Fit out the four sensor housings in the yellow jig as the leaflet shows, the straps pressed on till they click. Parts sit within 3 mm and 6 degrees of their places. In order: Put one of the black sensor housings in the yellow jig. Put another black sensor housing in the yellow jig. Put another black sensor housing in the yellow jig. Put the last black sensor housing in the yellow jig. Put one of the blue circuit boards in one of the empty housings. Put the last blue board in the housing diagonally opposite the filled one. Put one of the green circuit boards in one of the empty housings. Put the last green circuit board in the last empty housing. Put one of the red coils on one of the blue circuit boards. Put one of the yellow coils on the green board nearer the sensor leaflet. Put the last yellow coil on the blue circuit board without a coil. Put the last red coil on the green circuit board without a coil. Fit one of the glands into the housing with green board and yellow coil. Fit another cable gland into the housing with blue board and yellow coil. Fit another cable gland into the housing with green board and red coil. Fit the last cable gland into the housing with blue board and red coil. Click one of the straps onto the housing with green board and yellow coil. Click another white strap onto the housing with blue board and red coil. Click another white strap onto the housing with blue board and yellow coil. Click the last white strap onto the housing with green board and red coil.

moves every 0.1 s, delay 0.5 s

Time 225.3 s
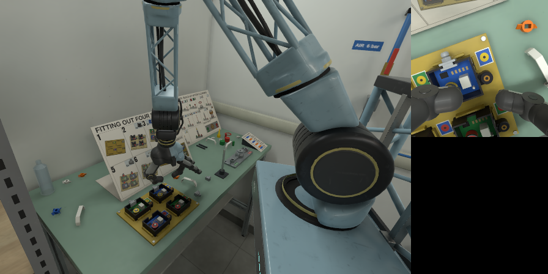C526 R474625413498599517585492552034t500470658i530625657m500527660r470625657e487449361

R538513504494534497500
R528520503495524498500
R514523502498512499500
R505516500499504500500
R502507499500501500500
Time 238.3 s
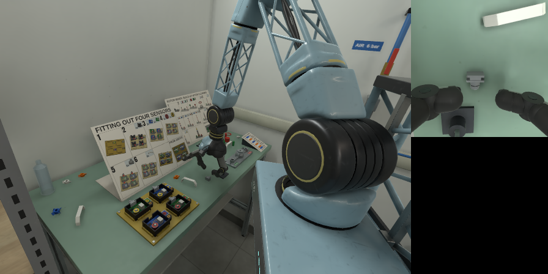C526 R515634442491599506421490560034t500470658i530625657m500527661r470625657e540453414

hold
R499500500
hold
hold
hold
R500508498
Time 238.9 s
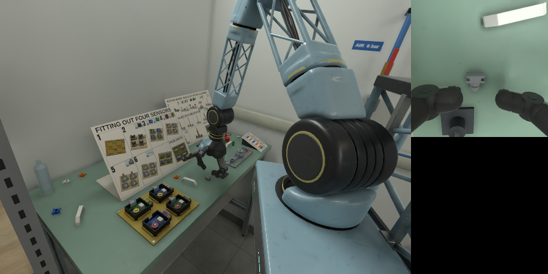C526 R515634441491599506421489560034t500470658i530625657m500527661r470625657e539453414

R500516497
R500519498
R500516499
R500510499
hold
hold
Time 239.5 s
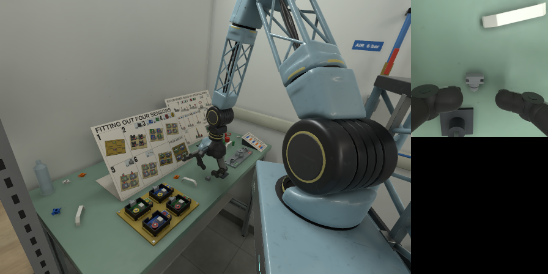C526 R515635441491599506421489560034t500470658i530625657m500527661r470625657e538454415

hold
hold
hold
Rt500504500m500496500
Rt500505500m500494500
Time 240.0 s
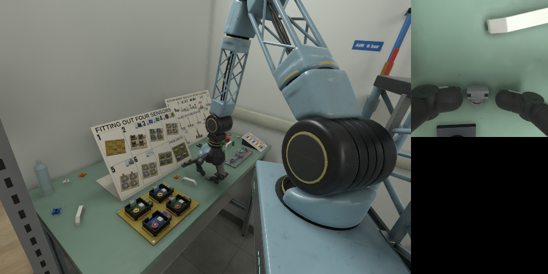C526 R515642441491599506421489560034t500470658i530625657m500527661r470625657e534459419

Rt500505500
Rt500504500m500494500
Rm500494500
Rt500503500m500494500
Rt500503500m500494500
Rt500504499m500494499
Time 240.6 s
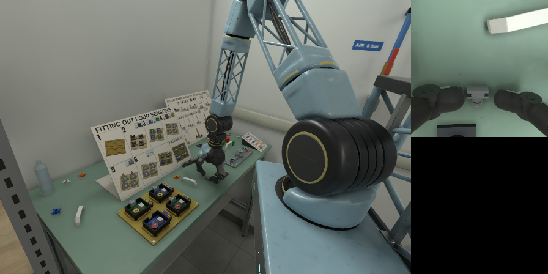C526 R515642441492599506421489560028t500473658i530625657m500524661r470625657e534459419

Rt500500499m500497498
Rt500502498i500496503m500494496r500497502
Rt500503497i500493506m500493495r500493506
Ri500493506r500493506
Rt500505498i500492506m500493497r500492506
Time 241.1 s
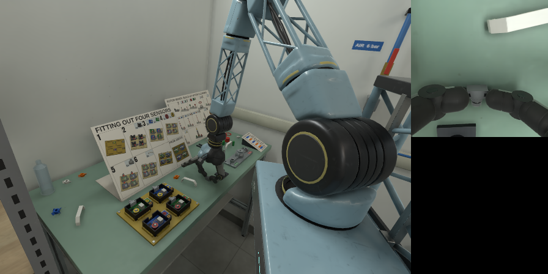C526 R515642441492599506421489560016t500477659i530625657m500517661r470625657e534459419

Ri500492506r500492506
Ri500492506r500492506
Ri500492505r500492505
Ri500492505r500492505
Ri500492504r500492505
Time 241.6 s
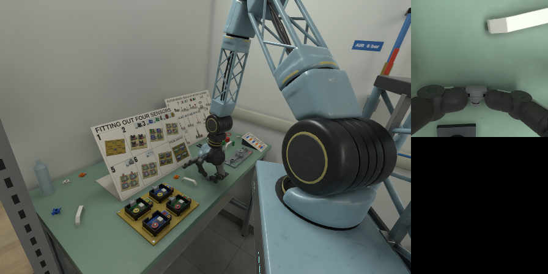C526 R515642441492599506421489560016t500476658i530618663m500516660r470618662e534459419

Ri500492504r500492505
hold
Ri500493503r500497501
hold
R500492499500499500500i500496502r500499500
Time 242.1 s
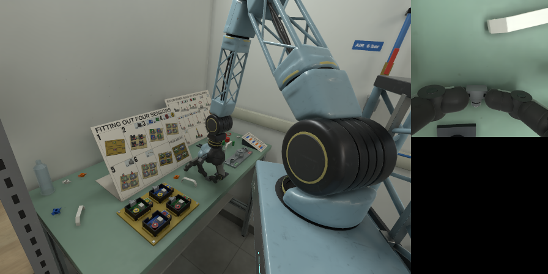C526 R515642441492599506421489560016t500477658i530606671m500516661r470606671e534459419

R499479498500498500500r500497501
R492469489500492500500r500496502
R482466475500483500500
R472473461500474500500
R465486453499468500500
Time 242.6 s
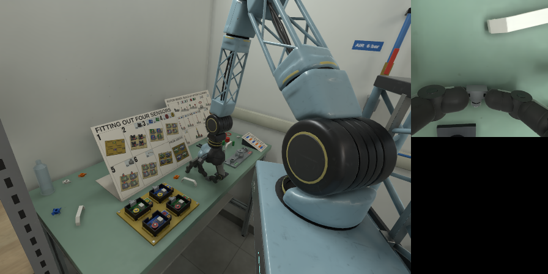C526 R515642441492599506421489560016t500477658i530596676m500516661r470599674e534459419

R463497449499465500500
R462501448499464500500
R462501447500464500500
R463500447500465500500
R462500448499465500500
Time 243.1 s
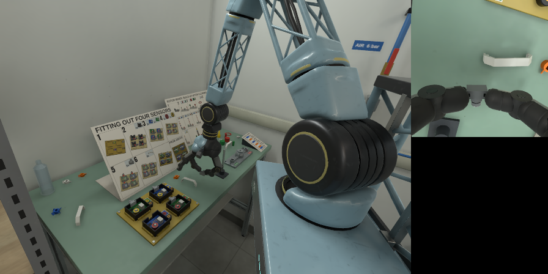C526 R506627429490599504407489534016t500477658i530594676m500516661r470595676e537447407

R462500449499465500500
R463500449499465500500
R463500449499466501500e479508494
R469505458499472501500e479511497
R480513474499482500500
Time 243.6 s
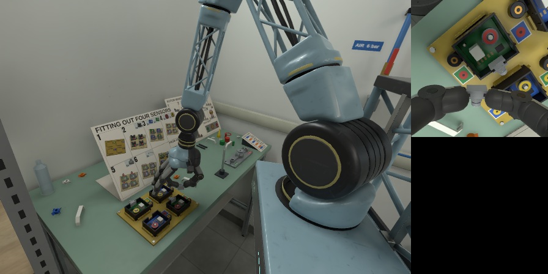C526 R485627401490599498405490470016t500477658i530594676m500516661r470595676e521446397

R490515486499491500500
hold
R500501500500499501500
hold
hold
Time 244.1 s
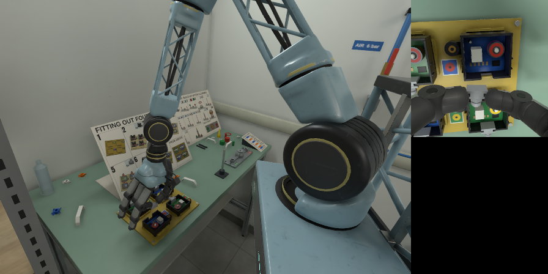C526 R466628377493599492437490423016t500477658i530594676m500516661r470595676e507449391

R500502499501500500500
R501504499502499499500
R500508498
R500511500
R501508501
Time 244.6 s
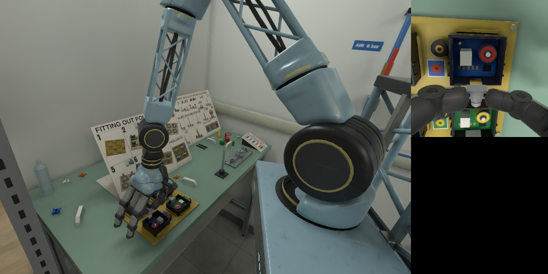C526 R464632375494599492441489420016t500477658i530594676m500516661r470595676e502452391

R500503500
hold
hold
Rt500503499m500494497
Rt500501499m500498499
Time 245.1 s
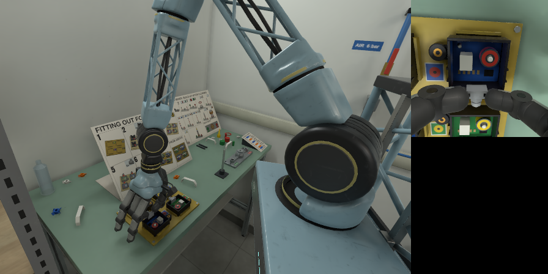C526 R464635375495600493442491419016t500477658i530594676m500516661r470595676e497454388

Rt500499500m500501500
hold
Rt500499500m500502500
Rt500497500i500513494m500506500r500512493
Rt500495500i500517491m500508500r500517491
Rt500496499i500517490m500507499r500523486
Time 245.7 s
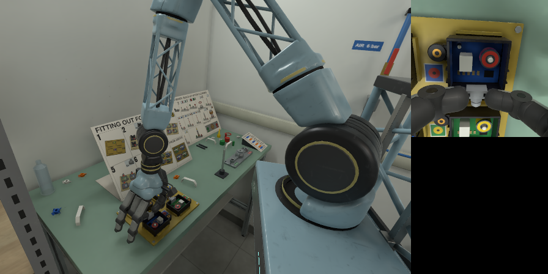C526 R464636375495600493442491419016t500476658i530594676m500516661r470595676e496454387

Rt500499499i500514490r500516489
Rt500501500i500513490r500510492
Ri500510492r500505496
Ri500507494r500505496
Rr500505496
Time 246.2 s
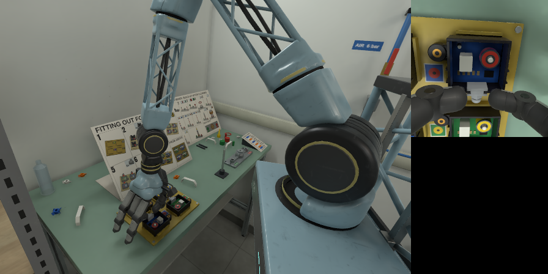C526 R464636375495600493442491419024t500474658i530605672m500521661r470605671e496454387

Rm500499500
hold
R499497500t500498500m500502500
R496485500500498500500t500494500m500506500
R491474500500496500500t500491500m500509500
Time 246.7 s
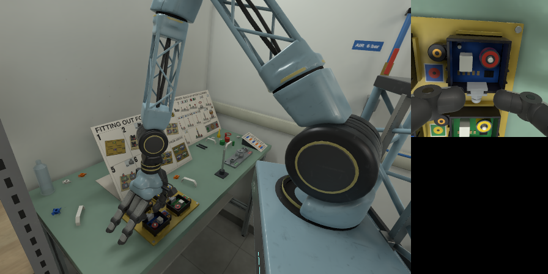C526 R464636375495600493442491419029t500473658i530623659m500525660r470622660e496454387

R478475500501490500500t500489504m500510504
R464484500501484499500t500488509m500511509
R456493500501481499500t500489513m500511514
R456498501500481499500t500490514m500509513
R457499500501481500500t500490510m500510509
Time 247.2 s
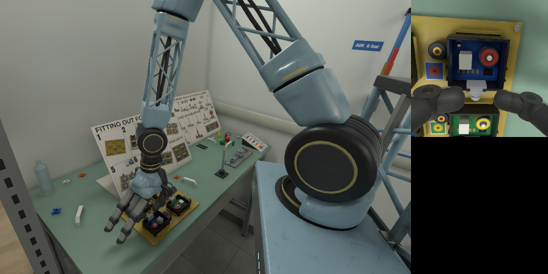C526 R464633375495600493443491418032t500472658i530624657m500527660r470624657e499453388

R455500500501481500500t500490505m500510504
R455500499501481500500t500493501e484524514
R457501500501482500500e483525512
R457500501502482501500e483523508
R456500500502481501500t500499499e482523505
